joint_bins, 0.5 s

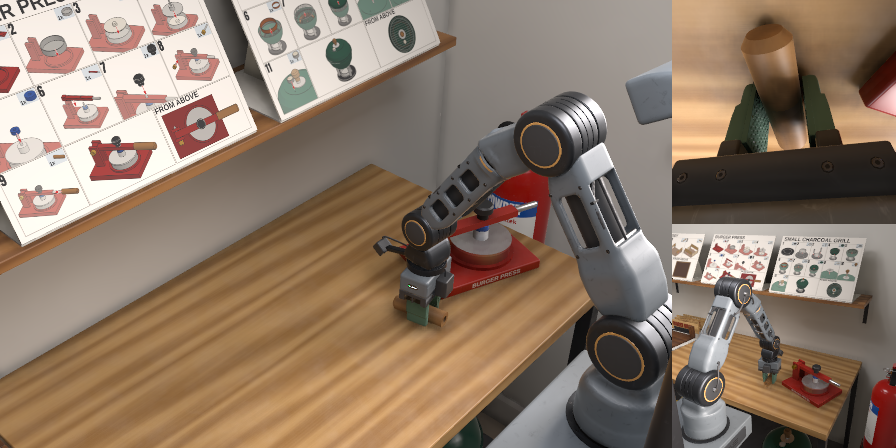R joints 3 28 119 0 33 -14, 454 -22 16, 0 0 -100, 18 -98 0, 32. Torso joints 501. Base. Camera -263 987 1068, 55 -60 -57, -74 -68 0

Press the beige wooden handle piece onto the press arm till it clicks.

129 120 130 128 133 131 0 128 128 128 128
